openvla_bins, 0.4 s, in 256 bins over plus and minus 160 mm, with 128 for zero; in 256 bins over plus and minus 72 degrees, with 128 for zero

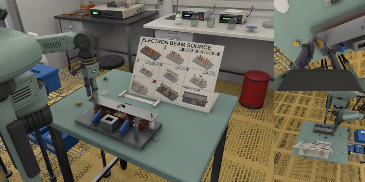R -194 10 1018, 5 87 49, 58 37 -72, 31. Base. Camera 595, -5 -87 -49

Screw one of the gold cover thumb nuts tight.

128 128 128 124 56 88 67 128 128 128
